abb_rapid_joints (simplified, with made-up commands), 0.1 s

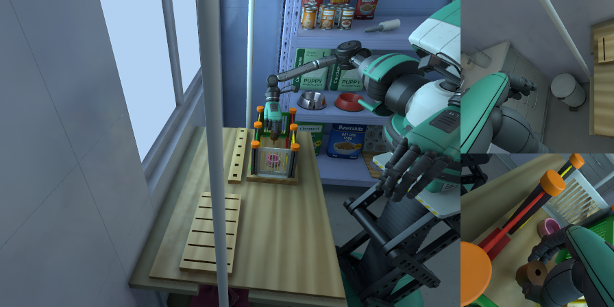R joints 87 108 -101 100 128 -71 -98, 287 -483 97, 1 -1 -100, 25 97 -1, 27, tips 15 24 124, 24 65 125, 7 67 125, -10 43 55, -22 42 51. L joints 114 65 -61 134 91 -110 75, 349 199 418, 0 0 -100, -98 -18 0, 96, tips 15 12 123, 21 -106 124, 4 -106 125, -13 -107 122, -28 -104 102. Torso joints 277. Base. Camera 757 485 754, -21 -78 -59, -96 27 -1
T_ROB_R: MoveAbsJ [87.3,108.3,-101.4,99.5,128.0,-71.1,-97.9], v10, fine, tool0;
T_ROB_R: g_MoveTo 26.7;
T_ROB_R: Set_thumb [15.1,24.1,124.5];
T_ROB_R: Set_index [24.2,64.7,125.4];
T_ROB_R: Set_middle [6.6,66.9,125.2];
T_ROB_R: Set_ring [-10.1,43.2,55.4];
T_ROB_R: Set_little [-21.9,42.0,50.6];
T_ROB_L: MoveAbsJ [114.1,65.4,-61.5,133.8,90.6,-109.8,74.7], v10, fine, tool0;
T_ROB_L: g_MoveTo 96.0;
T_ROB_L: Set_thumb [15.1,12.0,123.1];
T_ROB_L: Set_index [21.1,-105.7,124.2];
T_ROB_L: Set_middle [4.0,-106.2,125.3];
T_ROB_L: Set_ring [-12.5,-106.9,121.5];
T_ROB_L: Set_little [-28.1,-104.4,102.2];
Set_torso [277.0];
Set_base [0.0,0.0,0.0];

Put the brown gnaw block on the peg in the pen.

T_ROB_R: MoveAbsJ [87.1,108.2,-102.1,99.5,128.1,-70.1,-98.5], v40, fine, tool0;
T_ROB_R: g_MoveTo 11.7;
T_ROB_R: Set_thumb [16.8,37.9,121.3];
T_ROB_R: Set_index [22.9,57.2,123.4];
T_ROB_R: Set_middle [6.3,60.6,123.0];
T_ROB_R: Set_ring [-10.2,43.5,55.3];
T_ROB_R: Set_little [-21.5,42.0,50.6];
Set_base [-0.1,-0.1,0.0];
